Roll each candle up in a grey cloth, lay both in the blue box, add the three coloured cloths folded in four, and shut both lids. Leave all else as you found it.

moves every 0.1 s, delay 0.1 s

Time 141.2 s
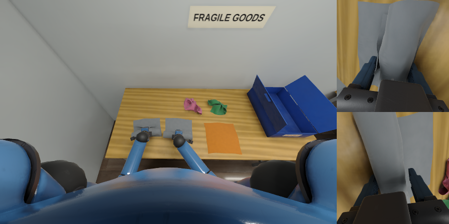C558 R518720330503586551507449586058e559653235 L456720336495586551508551415067e443652229 E500558

L500500500500500500490
hold
L500499500
hold
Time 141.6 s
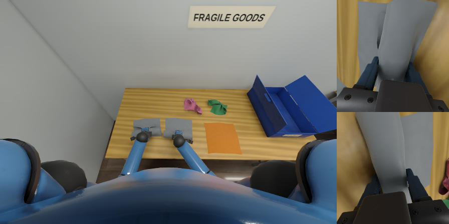C558 R518720331504586551507449586055e559653235 L456720336495586551508551415056e443652229 E500558

R500499500499500500500 L500499500499500499500
R500498500492500500500 L500499500492500499500
R500498500485500501500 L500498499485500499500
R500499500482500502500 L500498499482500498500
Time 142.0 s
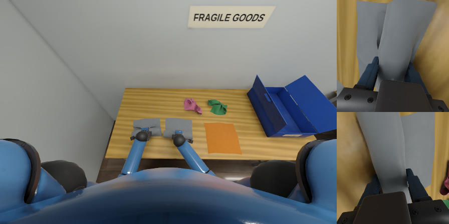C558 R519720331504588547507453588055e558653236 L456720336495588547509547412055e444653232 E500558

R500499499482500502500 L500499500482500498500
R500499498482500501500 L500499500482500498500
R499498498482500501500 L500498498481500498500
R500498498482500501500 L501497498481500498500
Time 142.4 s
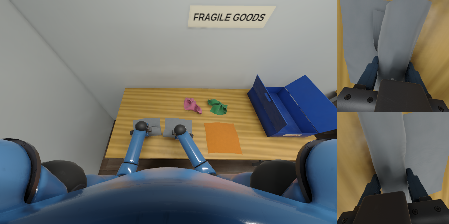C558 R519720330501598521508479597055e553653246 L456720335498598521510521403055e446653244 E500558

R500499498482500502500 L500498498482500498500
R500499499481500502500 L500499499482500499500
R500499499481500501500 L501499499482500499500
R500499498482500501500 L500498499482500498500
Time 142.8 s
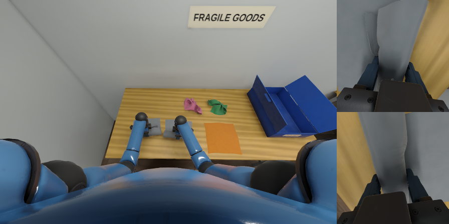C558 R518720329498600493508507599055e548652259 L456720335501600492510492401055e448652260 E500558

R500499498482500501500 L500498498482500498500
R500499498481500501500 L500499498481500498500
R500500498481500502500 L500499499481500498500
R500501498482500501500 L500500499482500498500
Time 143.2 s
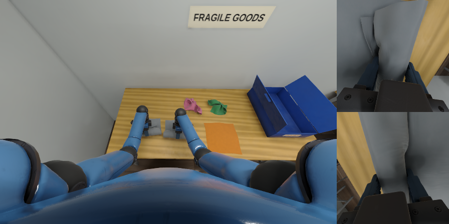C558 R518719329497594465508535593055e544647275 L456720334504594465509465407055e448647277 E500558

R500501498483500501500 L500501498483500499500
R500502498489500501500 L500502498489500499500
hold
hold
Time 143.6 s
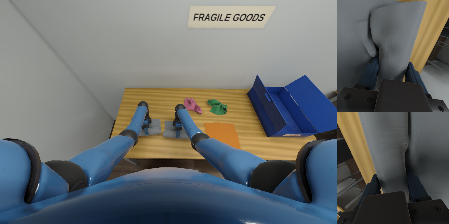C558 R518719329494583444506556582055e541639290 L456720334506583444508444417055e449637294 E500558

hold
hold
hold
R500499501500500500500 L500499501
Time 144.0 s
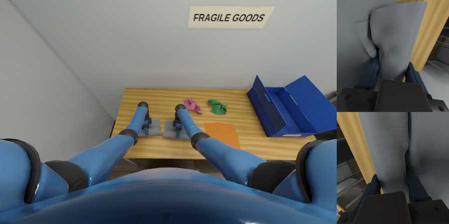C558 R518719329494583444506556583055e541639291 L456720334506583445508444417055e449638295 E500558

hold
R500500500
hold
hold
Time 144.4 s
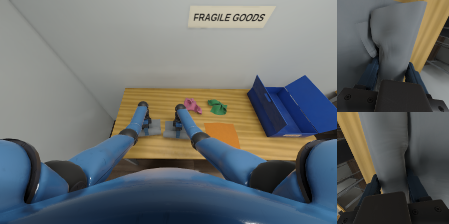C558 R518719329494583444506556582055e541639291 L456719334506583444508444418055e449637294 E500558

R500499500 L500499500
hold
hold
hold
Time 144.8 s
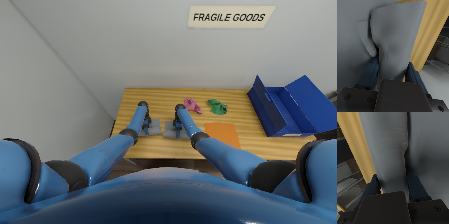C558 R518719329494583444506556582055e541639290 L456719334506583444508444418055e449637294 E500558

R500500500500500500510 L500500500500500500510
R500500500500500500506 L500500500500500500506
hold
hold
hold
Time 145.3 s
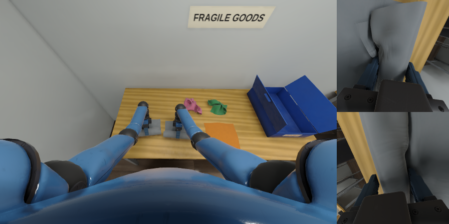C558 R518719329494583444506556583064e541639291 L456719334506583444508444418061e449637295 E500558

hold
hold
hold
hold
hold
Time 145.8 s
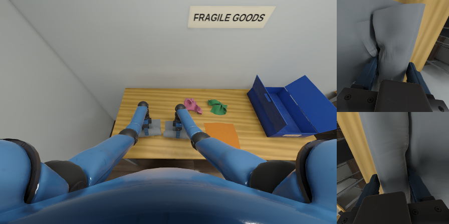C558 R518719329494583444506556582061e541639291 L456719334506583444508444418061e449637295 E500558

hold
hold
hold
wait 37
R500500499501500500513 L500500499501500500513
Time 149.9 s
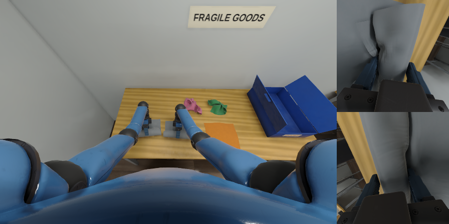C558 R518719329494583444506556582061e541639291 L456719334506583444508444418061e449637295 E500558

R500501497505500498500 L500500497505500501500
R501501495511499497525 L501500495510500502525
R501499494516499497500 L501499494514500502500
R500498495518500498500 L500498495517500502500
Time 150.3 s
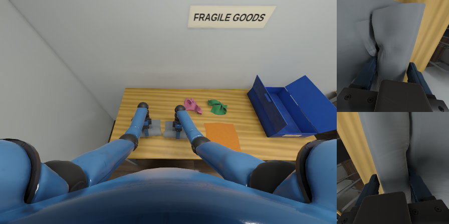C558 R518720328496587451507549587070e542643283 L457720333505587451509451414072e449642286 E500558

R500498498518500499500 L500498498519500502500
R500499500519500499500 L500499501519500502500
R500500502519500498500 L500499503519500502500
R500500503519500498500 L500500503519500502500
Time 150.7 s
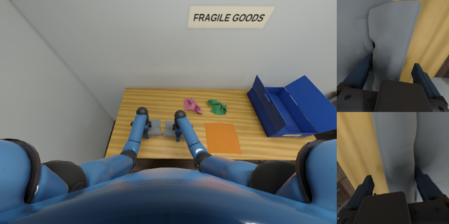C558 R518719327499597477508523597086e546650266 L456719333502597476510476403086e448650268 E500558

R500500503519500499500 L500501502519500501500
R500500502520500499500 L499501502520500501500
R500500503520500498500 L499500504520500502500
R500501504519500498500 L500500505519500502500
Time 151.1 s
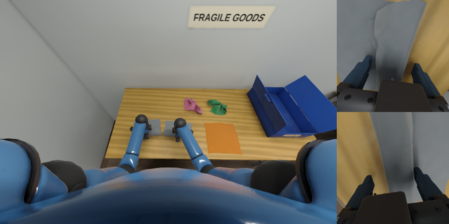C558 R519719328501600507508493599086e550653251 L456719334500600506510506401086e447653251 E500558

R500501505519500499500 L500501505519500502500
R501501505519500499500 L499501504519500502500
R501500504519500499500 L499501504519500502500
R500500503519499499484 L500500503519500502484
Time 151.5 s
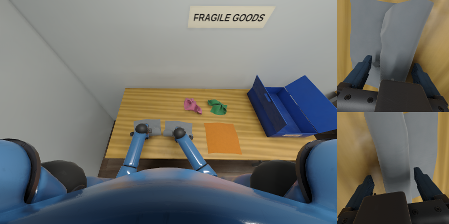C558 R519720330504594535508465593086e555653240 L456719336496594534510534407086e445653238 E500558

R499501501512499499500 L501501501513500501500
R500503500505500499474 L500502499505500500474
R500506500 L500505500
R500505500 L500504500
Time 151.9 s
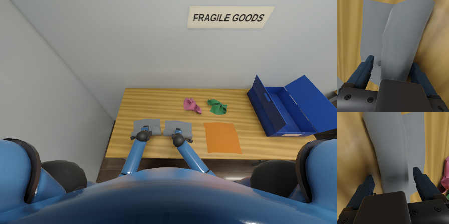C558 R519720332505585552507448585076e559653237 L456719337495586551509552415071e443653231 E500558

L500502499
hold
hold
R500501499499500500487 L500499500500500500490
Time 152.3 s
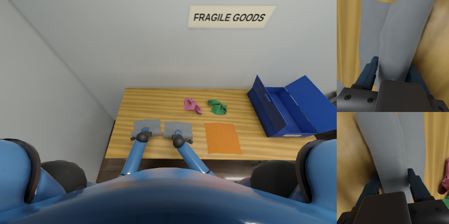C558 R519720330505585552507448585060e559653235 L456721336495586551509551415060e443652229 E500558

L500500500500500500487
hold
L500500500
hold
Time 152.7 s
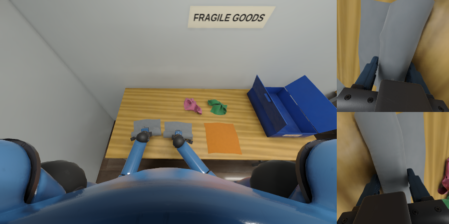C558 R518720331505585552507448585055e559653235 L456721336495586551509551415060e443652229 E500558

hold
L500499501499500500500
R501501498492500501500 L500498500493500499500
R501500498484500501500 L500498499485500499500
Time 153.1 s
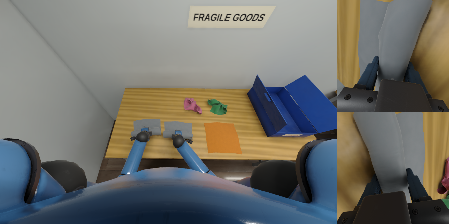C558 R518720331505585552507448585055e559653235 L456721336495586550509551414055e443653230 E500558

R500500499481501501500 L500498500482500499500
R500500499481501502500 L500498500482500498500
R500500499481500502500 L500499499482500498500
R500500498481500502500 L500499498481500498500
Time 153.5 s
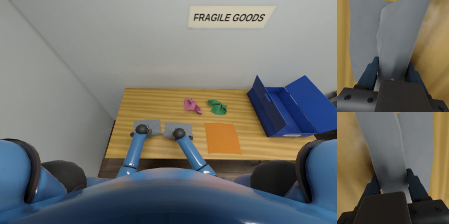C558 R519720330503596529508471595055e554653242 L456720335497596528510528405055e446653240 E500558

R500500498481500502500 L501498498481500498500
R500500498482500502500 L500499498482500498500
R500500498482500501500 L500499499482500499500
R500500498481500501500 L501499499481500499500
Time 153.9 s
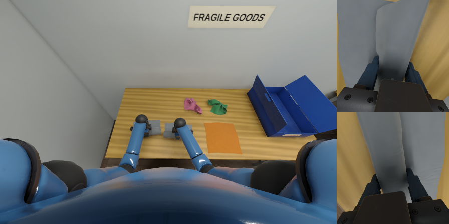C558 R519720329500600501508499600055e549653255 L456720335500600500510500401055e447653256 E500558

R499500498481500502500 L500499499481500498500
R500500498481500502500 L500498498482500498500
R500500498482500502500 L500498498482500498500
R500500498482500502500 L500499498481500498500
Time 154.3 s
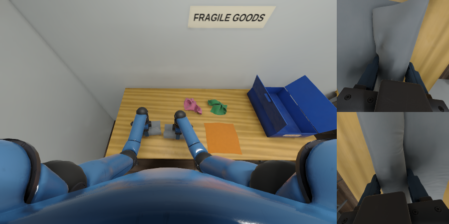C558 R518720329499596473508527596055e545649270 L456720334503596472510472404055e448649272 E500558

R500501498482500501500 L500500499482500498500
R500502499483500501500 L500501499483500499500
R500503498488501501500 L500501498488500499500
L500502498
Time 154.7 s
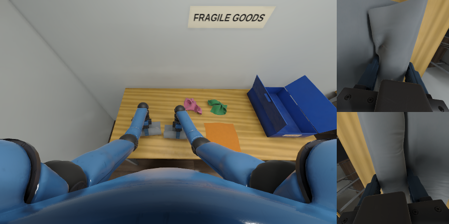C558 R518720329497585448507552585055e541641288 L456720334505585447509447416055e449639292 E500558

R500504497
hold
hold
hold
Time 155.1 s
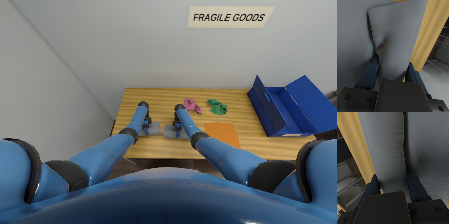C558 R518720329496583445507556583055e540639291 L456720334506583444508444418055e449637296 E500558

R500500501 L500500501
hold
hold
hold
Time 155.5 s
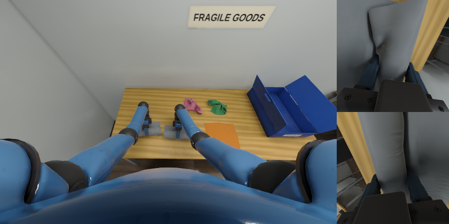C558 R518720329496583444507556582055e540639291 L456720334506582444508443418055e449637295 E500558

hold
R500500500500500500500 L500499500
hold
hold
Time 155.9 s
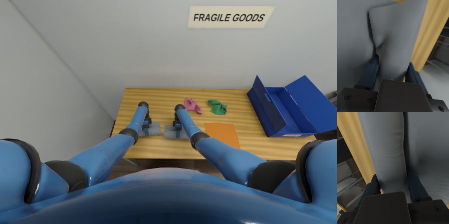C558 R518720329496583444507556583055e540639291 L456720334506583444508444418055e449637295 E500558

hold
R500500500500500500510 L500500500500500500510
R500500500500500500506 L500500500500500500506
hold
hold
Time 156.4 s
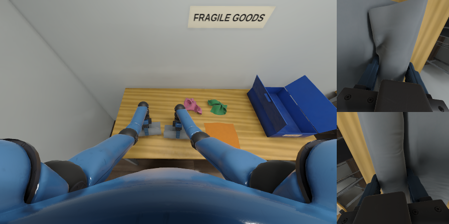C558 R518720329496583444507556583055e540639291 L456720334506583444508444418058e449637295 E500558

hold
hold
R500501499502500500513 L500500500502500500513
R500502496507499500500 L501500498508499501500
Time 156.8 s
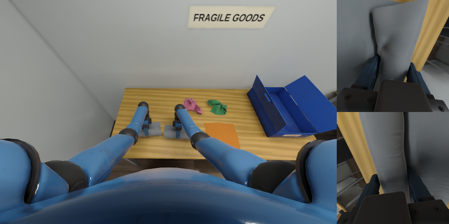C558 R518720329496583445507555583061e540639291 L456720334506583444508444418061e449637295 E500558

R499501493512499500525 L501499495513499502525
R499499493516500499500 L501498495516500502500
R500498496518500499500 L500498496518500502500
R500498499519500499500 L500499499519500502500
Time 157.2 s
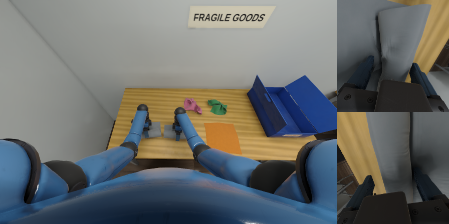C558 R518720327497592462507538592086e543646278 L457719333504592462510462408085e449645280 E500558

R500499501519500498500 L500499501519500502500
R501500502519500498500 L500500502519500502500
R500500503519500499500 L500501503519500501500
R500500502520500499500 L499501503520500502500
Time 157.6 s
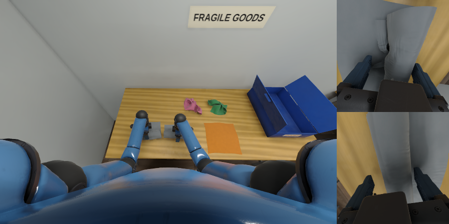C558 R518719327499600490507510599086e547651261 L457719333501600490511490401086e448651262 E500558

R500500503520500498500 L499500503520500502500
R501501504519500498500 L500501503519500502500
R501501504519500499500 L500501505519500502500
R500501504519500499500 L500501506520500502500
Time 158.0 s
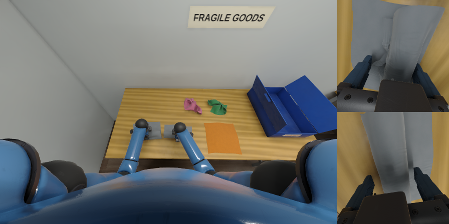C558 R518720329502598520507480598086e552653248 L456719335498598519511520403086e446653247 E500558

R500501505520500498500 L500501505520500502500
R500500504520500498500 L499502503519500502500
R500500502516499499484 L499502502516501501484
R500501500509499500500 L500502500509500501500
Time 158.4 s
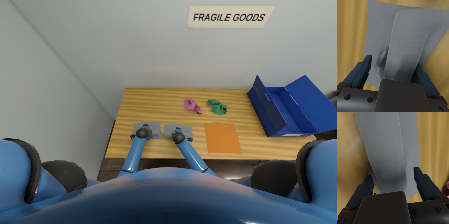C558 R518720331504588547506453588086e557653237 L456719337495588547510547412086e444653233 E500558

R500505501503500500474 L500505499503500501474
R500507500 L499507500500500500500
R500508500499501500463 L499508499499500500462
hold
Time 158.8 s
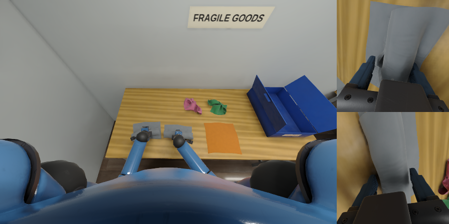C558 R518720330504586551506449586063e559653235 L456720336495586551509551415066e443652230 E500558

hold
hold
R501502499496500500500 L500500499497500499500
R501501499489500501500 L500499499490500499500
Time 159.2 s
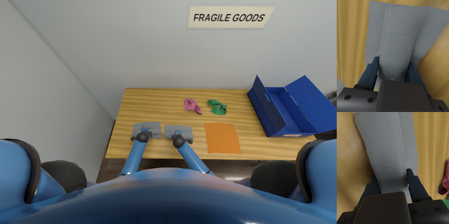C558 R518720331504586552506448585056e559653235 L456720336495586551509551415055e443653230 E500558

R501500498483500501500 L500499500484500499500
R500500499480500501500 L500499500481500498500
R500500499480500502500 L501498499481500498500
R500500498481500502500 L501498499481500498500
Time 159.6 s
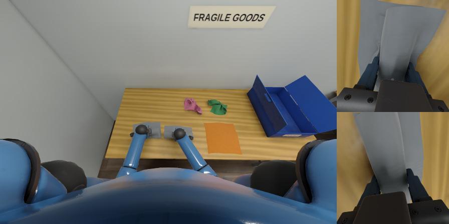C558 R518720330502596529507471595056e555653241 L456720335497596529510529405055e445653238 E500558

R500500497481500501500 L500498499482500498500
R500500498481500501500 L500499498482500499500
R500500498481500502500 L500498498482500499500
R500500498482500502500 L500498499482500498500
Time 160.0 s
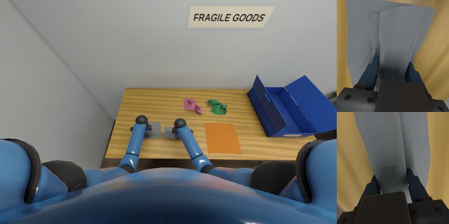C558 R518720329500600501508499600056e549653253 L456720335500600501510501401055e447653253 E500558

R500500498482500501500 L500498499481499498500
R500500498481500501500 L500498499482500499500
R500500498481500501500 L501498499482500498500
R500500498482500502500 L500499499482500498500
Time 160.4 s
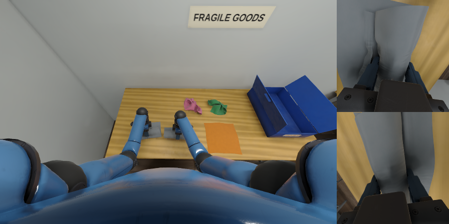C558 R518720329498596473507527596056e545650268 L456720334503596473510473404055e448649269 E500558

R500501498482500502500 L500499499482500498500
R500503498482500501500 L500500499482500499500
R500503498484500501500 L500500499485500499500
L500500499491500499500
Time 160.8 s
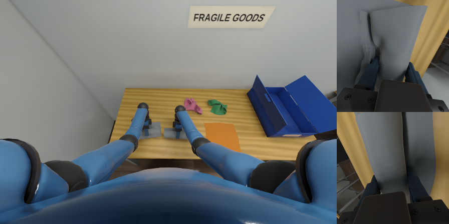C558 R518720329496585448506552585056e542643285 L456720334505585448509448415055e449641288 E500558

R500504497498500500500 L500500499
hold
hold
hold
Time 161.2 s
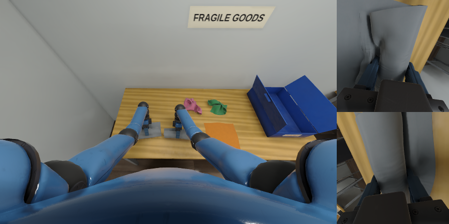C558 R518720329495583445506556583055e540639291 L456720334506583444509444418055e449637295 E500558

hold
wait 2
R500500500
hold
hold
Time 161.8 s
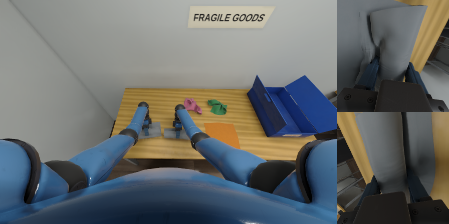C558 R518720329495583444506556583055e540639291 L456720334506583444509444418055e449637295 E500558

hold
R500500500500500500510 L500500499500500500500
R500500500501500500519
R500500497505500499500 L500498499
R501501494511500498528 L500497498501500500500
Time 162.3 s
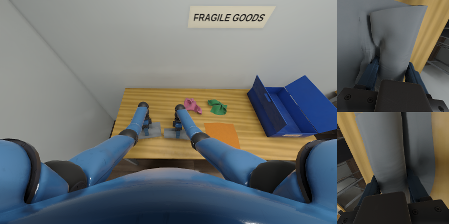C558 R518720329495583444506556583058e541639290 L456720334506583445509444417055e449638294 E500558

R501503493515500498500 L501497497507500501500
R501503495517500498500 L501499495513500501500
R501499498518500499500 L501499493516500502500
R500498500519500499500 L501499492516500502500
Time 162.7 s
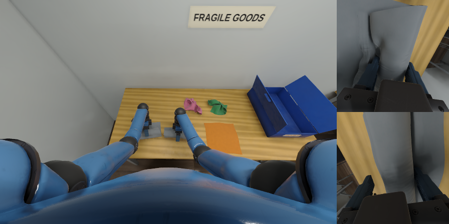C558 R518720326498593463507537593086e544648274 L457720332505588453509453412055e449644283 E500558

R500499501520500498500 L501499492516500502500
R500499502520500498500 L501499492516500501500
R500500502519500499500 L501499493516500501500
R500501503519500499500 L500499493516500502500
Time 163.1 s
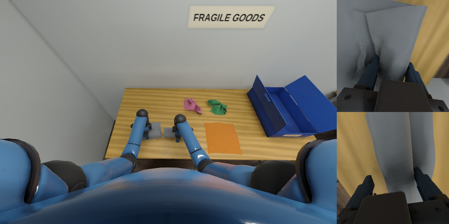C558 R518719327500600492508508599086e548652258 L457720329502597477510477403055e448651264 E500558

R500501504519500498500 L501499493516500502500
R500500504520500498500 L501499492516500501500
R501500504520500499500 L501499492516500501500
R501500504519500499500 L501499492517500502500
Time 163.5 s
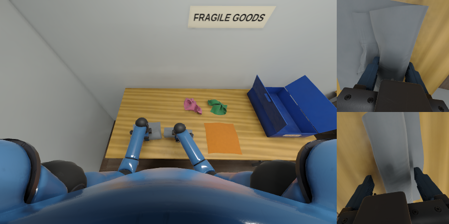C558 R518720329502598521508479597086e553653245 L457720325500600501510501401055e446653246 E500558

R500500504519500499500 L501499492517500502500
R500501503518500499484 L500499493516500501500
R500502501511500499500 L500499493516500501500
R500504500504500499473 L501499492516500502500
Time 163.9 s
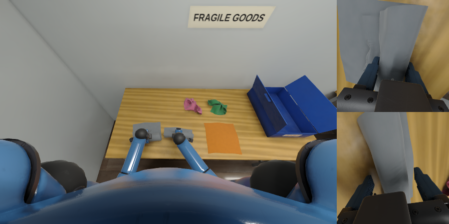C558 R519719330504588547507452588087e558653236 L458720322497596526510526404055e443652230 E500558

R500506500 L501499493516500502500
R500506501501500500468 L501499495515500501500
L501501497510500501500
R501503498498500500500 L500502498
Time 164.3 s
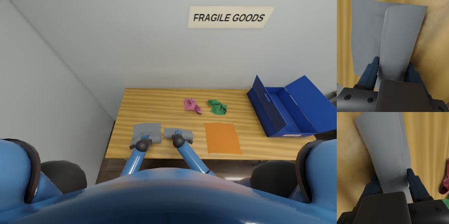C558 R518720330505586551507449585056e559653235 L458720319495587548509549413055e438649216 E500558

R501502498491500501500
R501501498484500501500 L500500500
R501501498481500501500
R500501498480500502500
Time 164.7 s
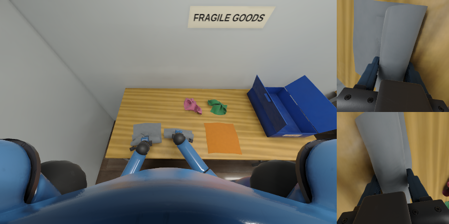C558 R518720330504591542507458591055e557653238 L458720319494586551509552415055e437649216 E500558

R500501497480500502500
R500501497480500501500
R500501498481500501500 L500500500500500500500
R500501498481500502500
